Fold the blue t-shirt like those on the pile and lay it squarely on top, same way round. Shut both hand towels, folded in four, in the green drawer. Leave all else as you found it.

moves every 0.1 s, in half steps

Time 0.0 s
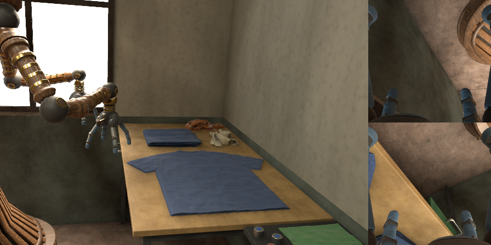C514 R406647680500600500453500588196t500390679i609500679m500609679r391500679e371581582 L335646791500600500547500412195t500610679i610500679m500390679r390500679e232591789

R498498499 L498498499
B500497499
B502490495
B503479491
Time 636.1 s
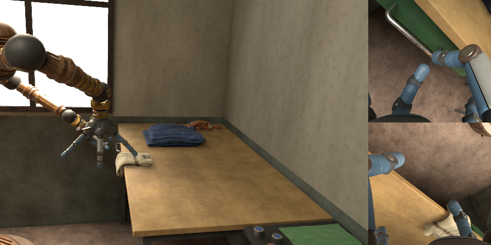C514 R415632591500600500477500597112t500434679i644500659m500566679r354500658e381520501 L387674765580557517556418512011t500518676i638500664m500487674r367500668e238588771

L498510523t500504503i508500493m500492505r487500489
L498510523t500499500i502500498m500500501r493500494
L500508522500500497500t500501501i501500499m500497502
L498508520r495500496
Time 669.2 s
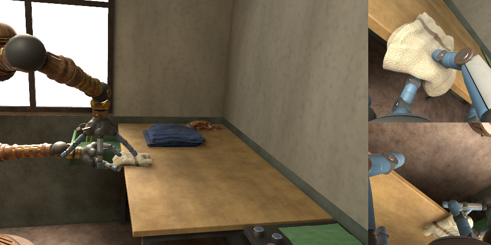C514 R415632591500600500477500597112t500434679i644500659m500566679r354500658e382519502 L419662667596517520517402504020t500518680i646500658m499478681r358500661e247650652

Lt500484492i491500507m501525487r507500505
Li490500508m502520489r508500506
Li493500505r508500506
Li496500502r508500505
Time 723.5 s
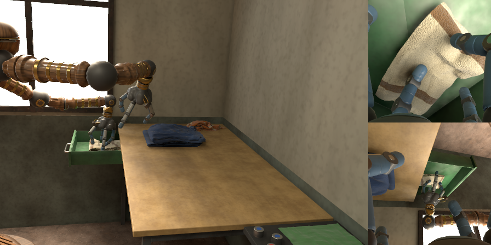C514 R437607682476591535409467525112t500434679i644500659m500566679r354500658e423540557 L374683782485599497404484475057t500557679i610500679m500480679r396500679e294604733

L496510499
L496510499
hold
L497500498
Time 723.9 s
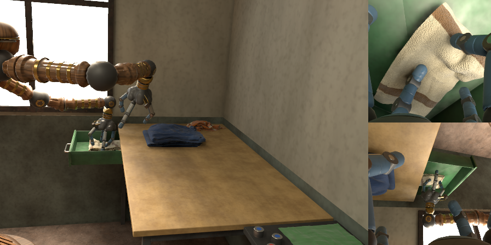C514 R437607682476591535409467525112t500434679i644500659m500566679r354500658e423540557 L374685782485599497404484475057t500557679i610500679m500480678r396500679e294604732

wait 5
L496498499
hold
L496498499
L496498499
hold
hold
L497500498
L497502498
L497504498
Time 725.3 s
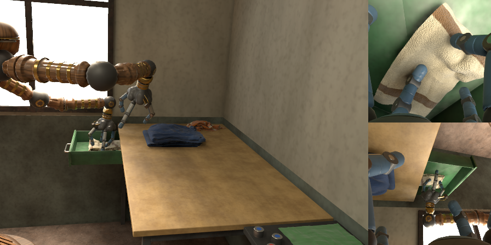C514 R437607682476591535409467525112t500434679i644500659m500566679r354500658e423540557 L374685782485599497404484475057t500557679i610500679m500480678r396500679e294604732

L497504498
L495504497
L494504498
L491502499
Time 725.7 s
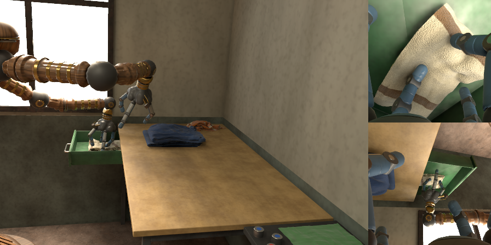C514 R437607682476591535409467525112t500434679i644500659m500566679r354500658e423540557 L373686781485599497404484475056t500557679i610500679m500481678r396500679e294605732

L490500498
L488502496
L486502495
L485500497
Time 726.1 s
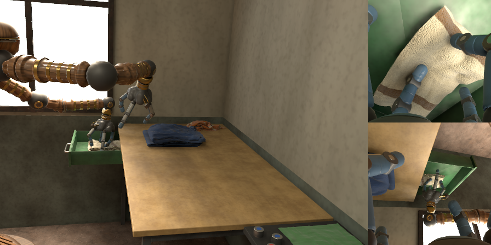C514 R437607682476591535409466525112t500434679i644500659m500566679r354500658e423540557 L372686781485599497404485475056t500557679i610500679m500481678r396500679e291607732

L485500497
L485502497
L485502497
L485500497
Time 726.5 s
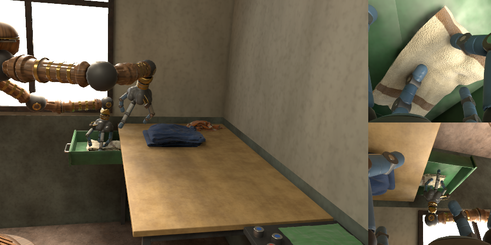C514 R437607682476591535409466525112t500434679i644500659m500566679r354500658e423540557 L370686781485599497404485475056t500557679i610500679m500481678r396500679e289610731

L485500497
L485502497
L485502497
L485502497
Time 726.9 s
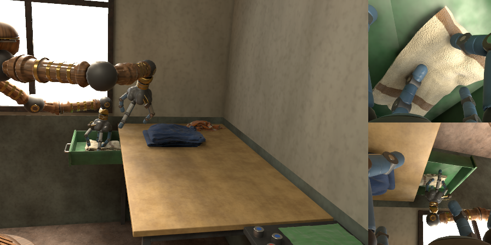C514 R437607682476591535409466525112t500434679i644500659m500566679r354500658e423540557 L368686780485599497404485475056t500557679i610500679m500481678r396500679e286612731

L488500496
L488500496
L490502498
L491502499
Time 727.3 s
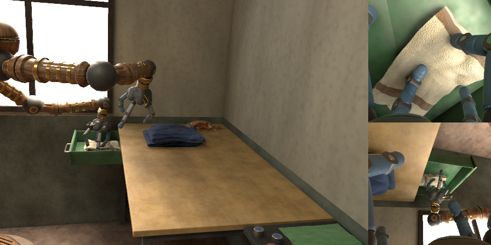C514 R437607682476591535409466525112t500434679i644500659m500566679r354500658e423540557 L366686780485599497404485475056t500557679i610500679m500481678r396500679e285614731

hold
hold
L497486498501500498500
L496472499
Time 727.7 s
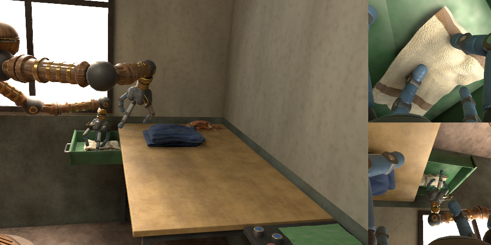C514 R437607682476591535409466525112t500434679i644500659m500566679r354500658e423540557 L366686779485599497404485475056t500557679i610500679m500481678r396500679e284615731

L496464499501500496500
L496458499501500496500
L494456498501500496500
L494464498501500496500
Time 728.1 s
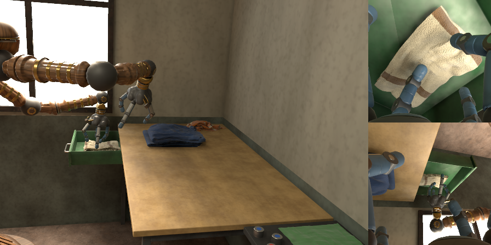C514 R437607682476591535409466525112t500434679i644500659m500566679r354500658e423540557 L365678779488599498404488475057t500557679i610500679m500481678r396500679e281617731

L495482497
hold
hold
L491478489501504498500t500499500i517500493m500493501r486500496
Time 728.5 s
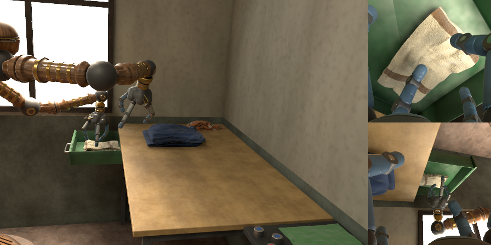C514 R437607682476591535409466525112t500434679i644500659m500566679r354500658e423540557 L365675779490599498404489475057t500557679i610500679m500480678r396500679e281617731

L483456479501508496500t500493500i536500479m500485500r458500478
L478446475501510496500t500488500m500486500r461500479
L478444475500510497500t500488500e481506506
L483450476500510497500t500488500i507500494e470490535
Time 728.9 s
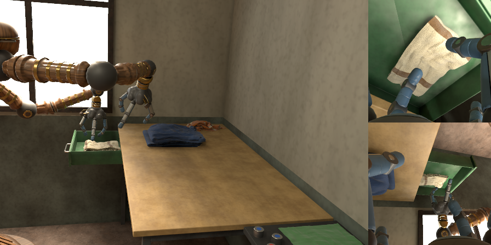C514 R437607682476591535409466525112t500434679i644500659m500566679r354500658e423540557 L362664774493600500402493482060t500547679i644500660m500467678r357500660e276621730

L484460481500508497500t500488500e463478557
L483466486497506498500t500498499i500500499m500504498r500500501e465472556
L484462484497508498500t500499500i500500499m500499500r499500499e469470554
L482448477498510496500t500499500m500500501e464462558
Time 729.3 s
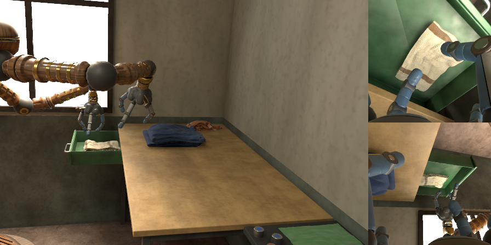C514 R437607682476591535409466525112t500434679i644500659m500566679r354500658e423540557 L359656770495600500401495488052t500539678i644500659m500468678r354500658e267617741

L476440471498512496500t500493498i499500501m500505498r502500501e461456563
L475436470498512496500t500489496i496500503m500513494r503500503e464454558
L476440471496512495500t500501500i501500500m500499500r496500496e471458548
L478444475496510495500t500500501i500500501m500501500r496500496e477462540
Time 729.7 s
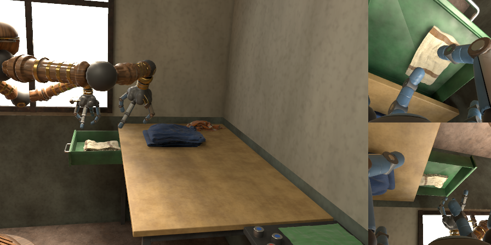C514 R437607682476591535409466525112t500434679i644500659m500566679r354500658e423540557 L355643763499600501400499497037t500531676i643500660m500474675r359500662e258609753

L482454480497508498500t500504503i503500498m500491504r495500495e484466533
L489474488498506499500
hold
hold
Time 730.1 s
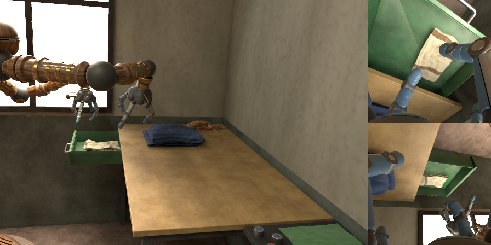C514 R437607682476591535409466525112t500434679i644500659m500566679r354500658e423540557 L353637760500600501400500501049t500535679i646500657m500466678r354500658e255605757

hold
hold
hold
R496494499 L496494499
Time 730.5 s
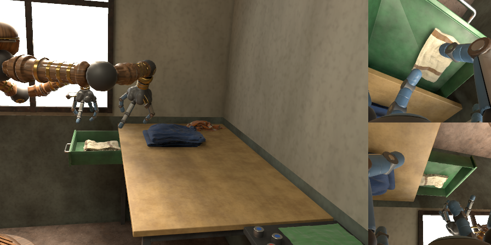C514 R437607682476591535409467525112t500434679i644500659m500566679r354500658e423540557 L353637761500600500400500501050t500535679i646500657m500466679r354500657e255605757

R497484500e503490507 L497484500e504482501
R497470500e503476507 L497472500e504468501
R496460499e503464507 L496460499e504458501
R497452498e503460507 L496452499e506454502
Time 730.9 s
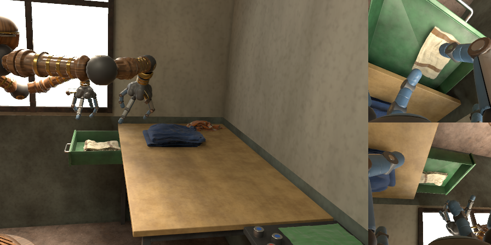C514 R437601682476591535409466525112t500434679i644500659m500566679r354500658e423535557 L353631761500600500400500501050t500535679i646500657m500466679r354500657e255599757

R498446499e501458508 L497448500e506452502
R497450500e501458508 L498452499e507454500
R497456500e501460508 L498456499e506456499
R496458499e501462508 L497458500e504456501
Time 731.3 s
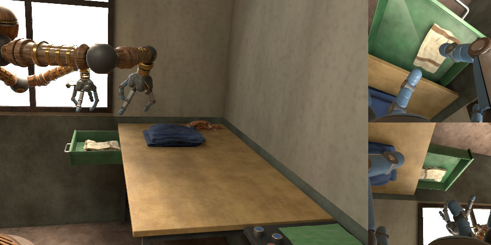C514 R437589682476591535409467525112t500434679i644500659m500566679r354500658e423525557 L353619761500600500400500501050t500535679i646500657m500466679r354500657e256590757

R496458499e503464507 L496458499e504456501
R496456499e501462508 L496458499e504456501
R497458500e501462508 L497460500e504458501
R497460500e503466510 L497462500e506460499
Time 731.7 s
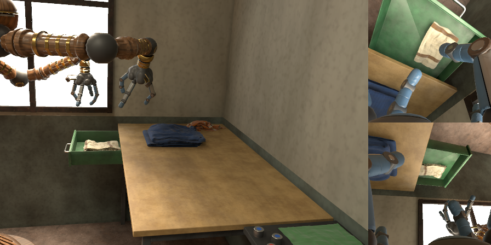C514 R437582682476591535409467525112t500434679i644500659m500566679r354500658e423516557 L353612761500600500400500501050t500535679i646500657m500466679r354500657e256581758

R497460500e501466508 L496460499e506458499
R496456499e503462507 L497456498e504454501
R496454499e503460507 L498456499e504454501
R496460499e501462508 L497462500e504458498
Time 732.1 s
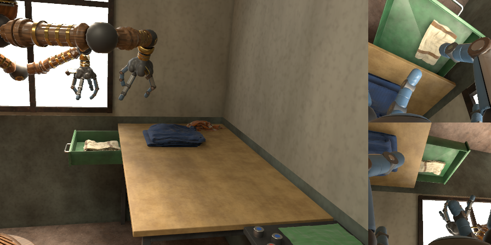C514 R437571682476591535409467525112t500434679i644500659m500566679r354500658e422507557 L353602761500600500400500501050t500535679i646500657m500466679r354500657e256572757

R497472500e503470510 L496474499e502464497
Re503486510 L496488499
L497496500
hold
